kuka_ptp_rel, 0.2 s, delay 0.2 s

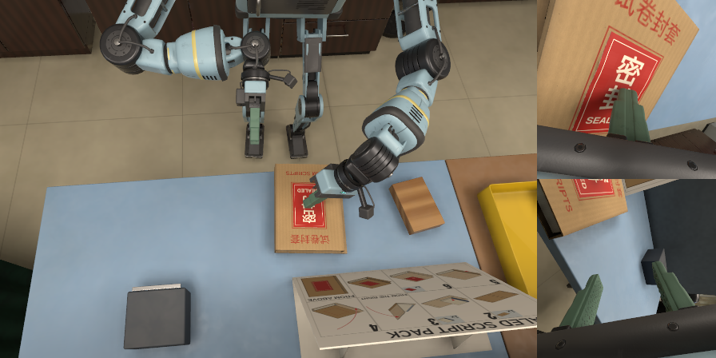R joints 91 35 -86 130 -1 -96 -3, 527 -114 122, 92 -2 -40, 40 -1 92, 60. L joints 95 10 -58 55 78 -72 -134, 665 16 50, 12 -53 -84, 19 -82 55, 0. Torso joints 390. Base. Camera 983 -119 882, -42 4 -91, 2 100 3

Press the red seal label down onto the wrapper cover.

R: PTP_REL {A1 0.00, A2 0.03, A3 -0.02, A4 0.22, A5 -0.08, A6 -0.19, A7 0.01}
L: PTP_REL {A1 0.41, A2 0.42, A3 0.16, A4 1.32, A5 -0.04, A6 -0.71, A7 1.07}
